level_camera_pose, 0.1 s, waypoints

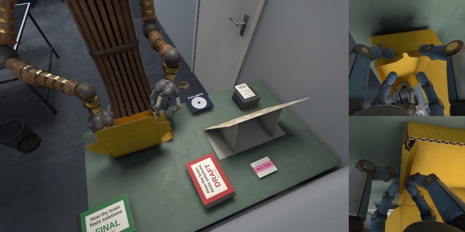R -354 798 429, 15 94 -31, 92 -25 -29, 22, tips 0 -29 173, 7 6 177, -4 12 171, -27 -8 174. L -75 723 554, -20 88 -42, 90 -1 -44, 76, tips 0 48 179, 42 -6 178, 0 -47 179, -48 0 179. Base. Camera 849, -2 81 58, 100 2 0
R411700357515594469592475471022t500500500i500500500m500500500r500500500 L481681389480588458590499456076t500500500i500500500m500500500r500500500 B500500500

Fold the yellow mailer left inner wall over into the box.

R411702357514594469592476470007t500516492i463495467m504473480r532509480 L495689392485588455595501469076i501495500r499500500
